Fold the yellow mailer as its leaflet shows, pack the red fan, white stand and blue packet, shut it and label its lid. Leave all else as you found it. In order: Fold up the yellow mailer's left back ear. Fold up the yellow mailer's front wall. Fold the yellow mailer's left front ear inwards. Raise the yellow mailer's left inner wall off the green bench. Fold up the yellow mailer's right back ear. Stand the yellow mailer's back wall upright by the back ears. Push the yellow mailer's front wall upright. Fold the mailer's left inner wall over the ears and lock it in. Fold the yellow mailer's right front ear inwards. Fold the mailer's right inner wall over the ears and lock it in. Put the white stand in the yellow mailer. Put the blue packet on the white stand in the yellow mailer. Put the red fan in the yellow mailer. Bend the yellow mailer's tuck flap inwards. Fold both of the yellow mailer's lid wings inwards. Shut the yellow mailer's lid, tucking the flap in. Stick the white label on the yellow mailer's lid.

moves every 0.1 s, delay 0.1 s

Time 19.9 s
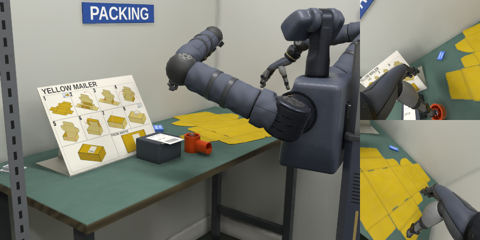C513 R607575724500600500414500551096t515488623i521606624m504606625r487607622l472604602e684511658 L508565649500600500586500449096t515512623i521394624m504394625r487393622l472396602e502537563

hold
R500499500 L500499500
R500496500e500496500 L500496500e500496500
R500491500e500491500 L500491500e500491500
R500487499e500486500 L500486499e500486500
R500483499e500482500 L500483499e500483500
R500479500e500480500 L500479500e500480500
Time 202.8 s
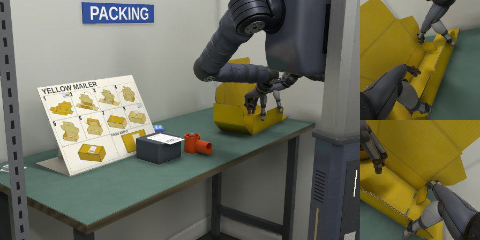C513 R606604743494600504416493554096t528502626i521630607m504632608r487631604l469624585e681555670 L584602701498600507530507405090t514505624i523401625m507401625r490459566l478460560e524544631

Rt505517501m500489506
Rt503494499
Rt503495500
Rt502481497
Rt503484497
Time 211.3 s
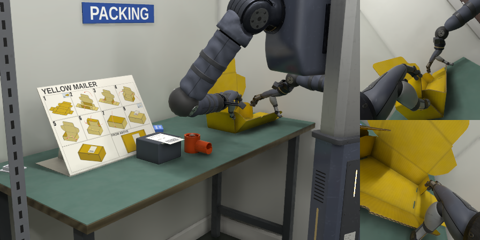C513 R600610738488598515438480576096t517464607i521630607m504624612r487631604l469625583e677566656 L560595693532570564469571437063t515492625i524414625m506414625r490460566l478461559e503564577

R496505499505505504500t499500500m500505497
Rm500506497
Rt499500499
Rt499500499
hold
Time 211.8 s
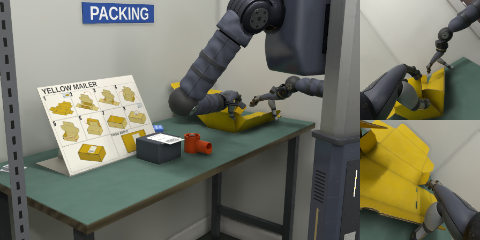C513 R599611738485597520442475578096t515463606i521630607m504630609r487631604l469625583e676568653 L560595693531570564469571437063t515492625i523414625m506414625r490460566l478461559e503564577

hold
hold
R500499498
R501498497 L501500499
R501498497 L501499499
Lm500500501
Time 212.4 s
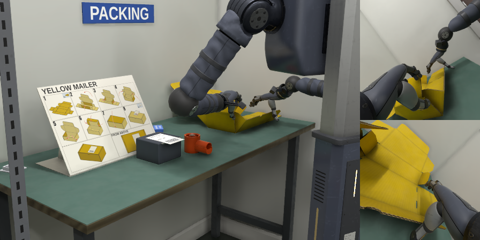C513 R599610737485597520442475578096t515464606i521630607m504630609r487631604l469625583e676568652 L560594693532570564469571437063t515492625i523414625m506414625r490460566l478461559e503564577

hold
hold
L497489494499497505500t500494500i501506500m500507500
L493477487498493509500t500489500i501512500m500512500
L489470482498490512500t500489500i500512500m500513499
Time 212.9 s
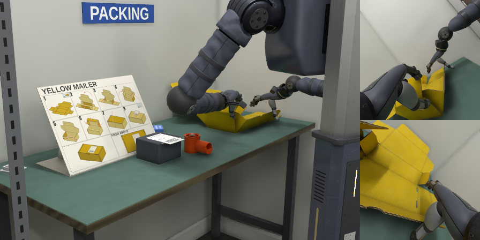C513 R599610737485597520442475578096t515464606i521630607m504630609r487631604l469625583e676568652 L559591691526572564467569435056t515489625i524418625m506419626r490460566l478461559e493555580

L489470481496489513500t500490500i500505500m500506500
L490471486493490511500t500497500i500505500m500504500
L491475493489491508500t500497500
L493482502486491505500t500496499m500504499r500500499e490471529
L494488508484492502500t501483496i499508498m500509497r500500497l501500498
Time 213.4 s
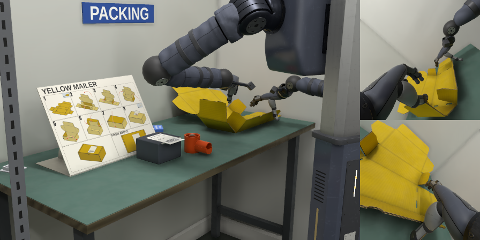C513 R599610737485597520442475578096t515464606i521630607m504630609r487631604l469625583e676568652 L553576684500583556469553421034t515478625i524429626m506429626r490460566l478461559e481536590

R500500500 L495491512483494499500t500499500i500501500m500500499r499500500l501500500
L495493513483494498500m500497501r500500501
L495495514483494498500
L495496515482495497500
L494497518482496498500i500499500
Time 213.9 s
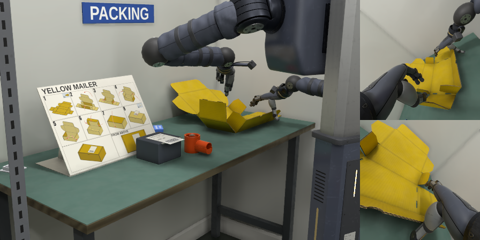C513 R599610737485597520442475578096t515464606i521630607m504630609r487631604l469625583e676568652 L549573689496596527480526406030t515476624i524431625m506430625r490460566l479461559e482524606

L492499521483498498500
L489505527485503499500
L486511531488509501500e511482525
L484516531493513502500
L483518530497516502500
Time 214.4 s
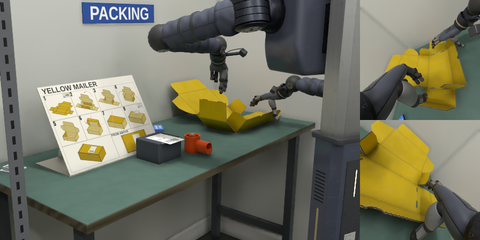C513 R599610737485597520442475578096t515464606i521630607m504630609r487631604l469625583e676568652 L543576702497600500474499403031t515476624i524430625m506430625r490460566l479461559e487515619

L483519529499518502500
L483519529500517503500
L486517525501515503500
L489514520501512502500
L493508511500507501500
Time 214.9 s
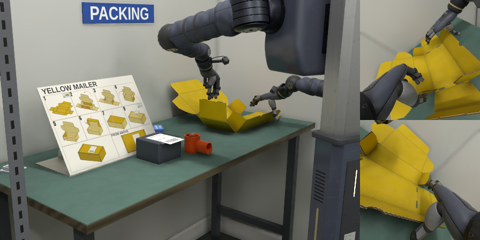C513 R599610737485597520442475578096t515464606i521630607m504630609r487631604l469625583e676568652 L535586717493600500447496415031t515476624i524430625m506430625r490460566l479461559e496519627

L497503503500503501500
L499499500
hold
hold
hold
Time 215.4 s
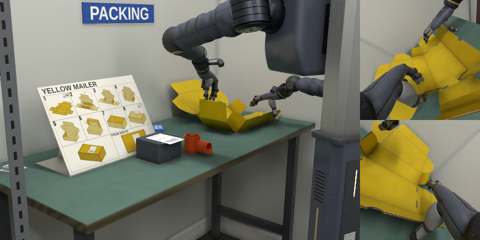C513 R599610737485597520442475578096t515464606i521630607m504630609r487631604l469625583e676568652 L534587719492600500443495418031t515476624i524430625m506430625r490460566l479461559e497519628

Re505496505
Re514488514
Re518482520
Re517480521
Re515479521
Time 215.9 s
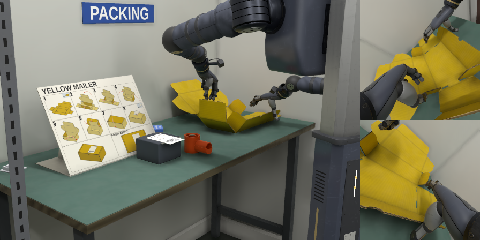C513 R599610737485597520442475578096t515464606i521630607m504630609r487631604l469625583e683562659 L534587719492600500443495418031t515476624i524430625m506430625r490460566l479461559e496519628

Re513479521
Re511479521
Re509479520
Re506479519
Re504479518
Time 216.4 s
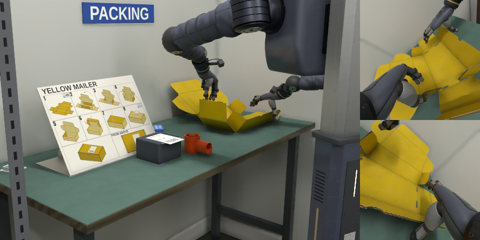C513 R599610737485597520442475578096t515464606i521630607m504630609r487631604l469625583e688550670 L534587719492600500443495418031t515476624i524430625m506430625r490460566l479461559e496519628

Re503479518
Re502480517
R499500498e500482515 L500502500
R493499492e498492507 L499510499
R487499485501499501500e496503500 L498519498500501500500
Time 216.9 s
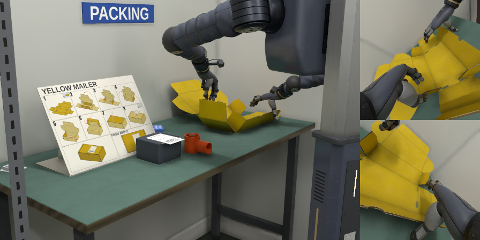C513 R598610736485597520442475578096t515464606i521630607m504630609r487631604l469625583e689541677 L533589719492600500443495418031t515476624i524430625m506430625r490460566l479461559e497520628

R483499479 L497526498500502500500
R482499478 L496529499500502500500
R482499479500499500500 L497526499
R483500479501499500500 L497520499500501500500
R483499479501499501500 L498511499
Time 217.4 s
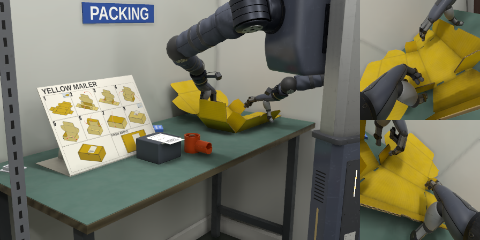C513 R588610725484596521441473577096t515464606i521630607m504630609r487631604l469625583e686547675 L532602719492600500441495419031t515476624i524430625m506430625r490460566l479461559e501528628

R482498479
R482499478500499500500
R482500479501499500500e490508498
R483500479 L500500501
R483499479500499501500
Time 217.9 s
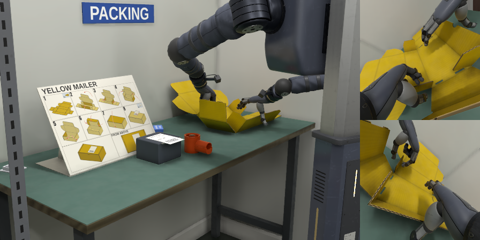C513 R579609713483596522441472575096t515464606i521630607m504630609r487631604l469625583e680552673 L531603718492600500441495420031t515476624i524430625m506430625r490460566l479461559e501529628

R483499479500499501500
R483499479
R482499479501499500500
R482499479
R483500478501499501500
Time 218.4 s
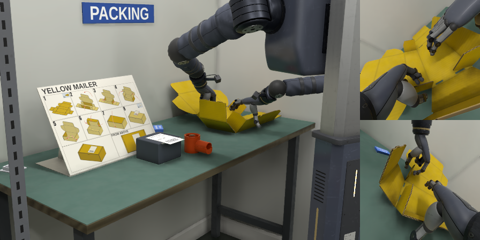C513 R569609702481596523440471574096t515464606i521630607m504630609r487631604l469625583e673558669 L532603719492600500441495420031t515476624i524430625m506430625r490460566l479461559e501529628

R483500478e487508495
R483499479500499500500
R482498480501499500500
R482499479501499501500
R483499479
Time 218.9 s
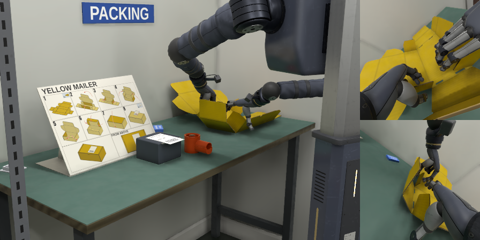C513 R559608690480595524439469573096t515464606i521630607m504630609r487631604l469625583e665563666 L531603719492600500441495420031t515476624i524430625m506430625r490460566l479461559e502529628

R483499479500499500500
R483499479
R483500479501499501500e484507494
R483500479
R482499479501499501500
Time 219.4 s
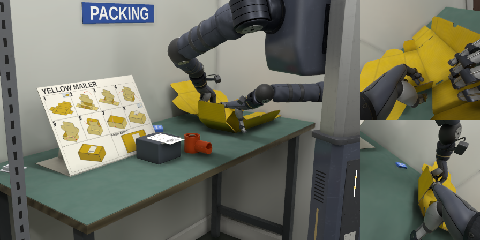C513 R550608679478594525438467572096t515464606i521630607m504630609r487631604l469625583e656567661 L532603719492600500441495420031t515476624i524430625m506430625r490460566l479461559e501529628

R482499478
R483499479500499500500
R483499479500499500500e482503492
R483499479501499501500e481500497
R483499479501499501500e481501496
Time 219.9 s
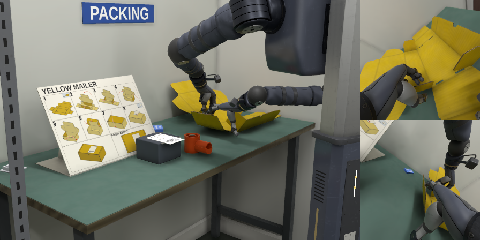C513 R540608666477594525437466570096t515464606i521630607m504630609r487631604l469625583e647570656 L532603719492600500441495420031t515476624i524430625m506430625r490460566l479461559e501529628

R482499479
R483499479500499500500
R483499478501498500500
R483499479
R483499480
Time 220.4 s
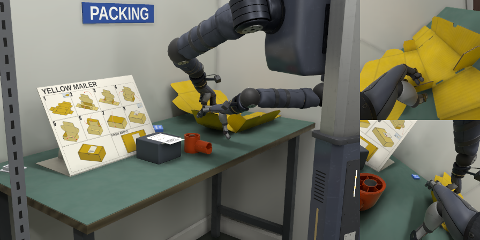C513 R531607656476594526436465568096t515464606i521630607m504630609r487631604l469625583e636572650 L532603719492600500441495420031t515476624i524430625m506430625r490460566l479461559e501529628

R483499479500499501500e481499490
R483499478e479496496
R483499479501499501500e478494498
R484500481e480496495
R486499484e484498492
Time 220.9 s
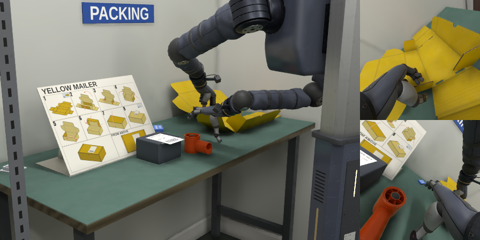C513 R522607644474593526436463567096t515464606i521630607m504630609r487631604l469625583e625570646 L532603719492600500441495420031t515476624i524430625m506430625r490460566l479461559e501529628

R492499490
hold
hold
hold
hold
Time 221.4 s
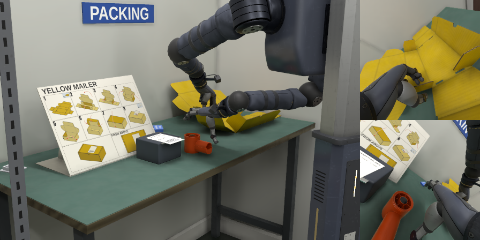C513 R520606642474593526436463567096t515464606i521630607m504630609r487631604l469625583e623570645 L532603719492600500441495420031t515476624i524430625m506430625r490460566l479461559e501529628

L500500499t500495500i500504500m500504500
Li500505500m500505500
Lt500495500i500505500m500505500
Lt500495500i500505500m500505500
Lt500496500i500505500m500505500
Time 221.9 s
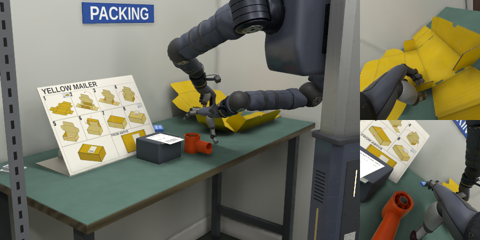C513 R520606642474593526436463567096t515464606i521630607m504630609r487631604l469625583e623570645 L532603718492600500441495420017t515469625i524437626m506437625r490460566l479461559e501529628

Lt500496500i500506500m500505500
Lt500495500i500506500m500505500
Lt500495500i500506500m500505500
R500500500 Lt500495500i500506500m500506500
Lt500495500i500506500m500506500
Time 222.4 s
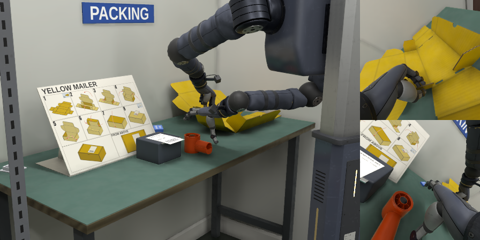C513 R520607642474593526436463567096t515464606i521630607m504630609r487631604l469625583e623570645 L532603718492600500441495420003t515463625i524445626m506444626r490460566l479461559e501529628

Lm500501500
Lt501484493i498508496m499508495r500500499l500500499
Lt504468483i496514492m498515490r500500497l500500497
Lt506458473i494520488m498521486
Lt506460475m497520488r500500497l501500497
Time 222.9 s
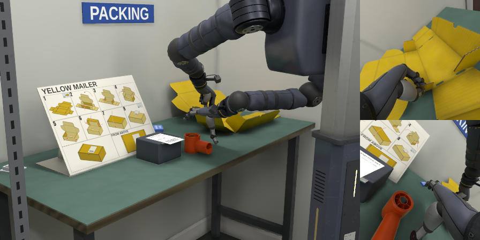C513 R519607642474593526436463567096t515464606i521630607m504630609r487631604l469625583e623570645 L532604718492600500441495420000t515459623i525448625m507447624r490460563l479461557e501529628

Li493521489r500500497
Lr500500497l501499498
Lt507461476r500500497l500500498
hold
Li495523488r500499497l500500498
L501499500501500501500e499496501
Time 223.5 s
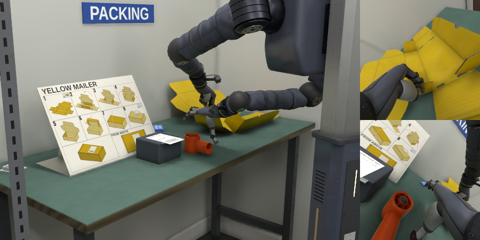C513 R519607642474593526436463567096t515464606i521630607m504630609r487631604l469625583e623570645 L532604718492600500441495420000t515459623i523448625m506447625r491460559l479460553e501529628

L503500498503500504500e495493499
L505500496506501507500r499499499l500499499
L507500494507501509500
L508500494508500509500
L509501494508500509500r500499499l500499499
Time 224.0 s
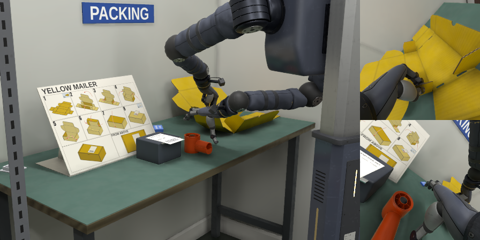C513 R519607642474593526435463567096t515464606i521630607m504630609r487631604l469625583e623570645 L533603717481598509441496420000t515459623i523447625m506447625r490458557l479459552e498526626

L508502494508501509500
L508502495507501510500
L508503494507500510500
L509503494508500510500
L510505493508501509500
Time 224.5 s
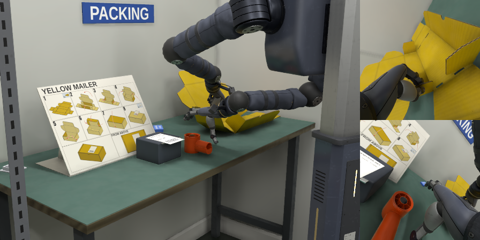C513 R519607642474593526436463567096t515464606i521630607m504630609r487631604l469625583e623570645 L537604714465591523441497419000t515459623i523447625m506447625r490458556l478458551e497531623

L512506492506501507500
L512509491504501505500
L511512492501501503500
L510514492t506462477i495524487r500499500
L506515494499501500500
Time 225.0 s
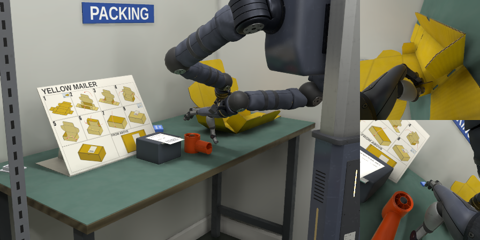C513 R519606642474593526436463567096t515464606i521630607m504630609r487631604l469625583e623570645 L543608711456585531440498420000t515459623i523447626m506448624r490458556l478458551e500537621

L503515496
L500512498
Lm499517491
hold
hold
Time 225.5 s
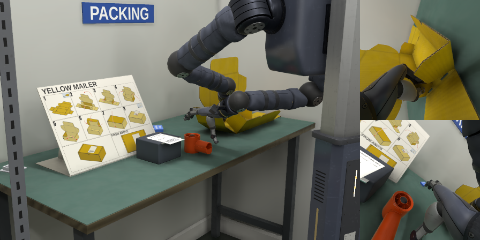C513 R520606642474593526436463567096t515464606i521630607m504630609r487631604l469625583e623570645 L545611710457584532439499421000t515459623i523447626m506449623r490457556l478458551e501539620

hold
R513499495499495499500
R528498489498490497500 L497508500
R540497485497486496500 L497509500
R546496483497484495500e542499524 L497510500e501499502
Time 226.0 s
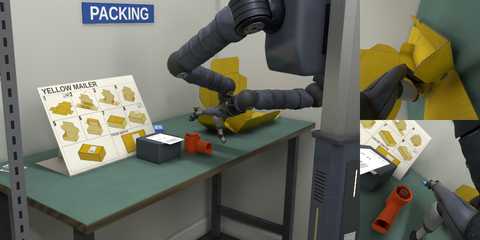C513 R533605636475595520424468557096t515464606i521630607m504630609r487631604l469625583e634571649 L545611709457584532439499421000t515459623i523447626m506449623r490457556l478458551e501540620

R549496482497483495500e542495526
R549497483496483495500
R550497488496483494500
R551497496497484495500e545482528
R551498507497485496500e548475531
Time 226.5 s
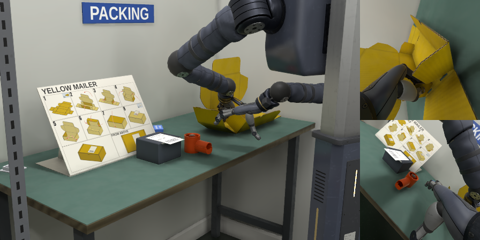C513 R558603629479597509409477534096t515464606i521630607m504630609r487631604l469625583e658566663 L545611710457584532439499421000t515459623i523447626m506449623r490457556l478458551e501539621

R550499518498487496500e551468530 Lt505462476m499516491
R546500527499490497500e552463526
R543501533499493498500e551459521
R540500537499496499500e549457515
R537500539e546458508
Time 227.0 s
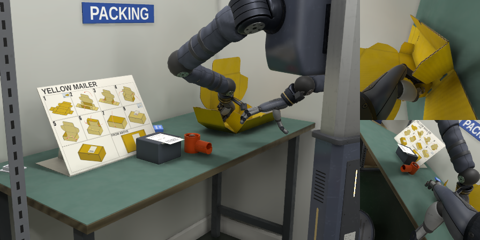C513 R583603643482598504404481519096t515464606i521630607m504630609r487631604l469625583e686546676 L545611710456584532439499421000t515459623i523447626m506449623r490457556l478458551e501539620

R534500542500501501500e542461501
R531499545500504502500e538465496 Lt504462477i494525486m499515492
R529499547500507502500e533469493
R526499548501508502500e527474491
R521499550501510503500e520480492
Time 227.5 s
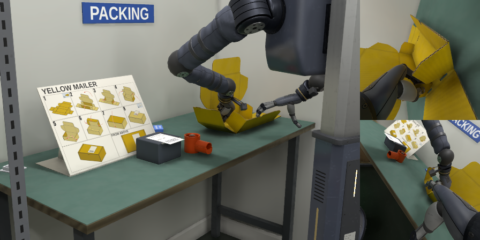C513 R600602667479598506406478526096t515464606i521630607m504630609r487631604l469625583e705528673 L545611710456584532439499421000t515459623i524447626m506449623r490457556l478458551e501539620

R516499552501511503500
R510499553502512503500 L497508499
R506499554502513504500
R502499554502514504500
R500499554503515503500
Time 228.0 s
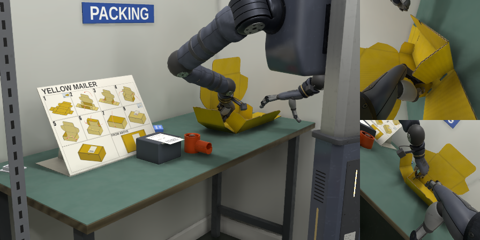C513 R606601699474595515418470549096t515464606i521630607m504630609r487631604l469625583e709524672 L545611710456584532439499421000t515459623i524447626m506449623r490457556l478458551e501539620

R499499554503515503500
R499499553503515503500e489508506
R497501551502513503500e486509508 Lm499514493
R495504547502511503500e485511508
R493509537501507502500
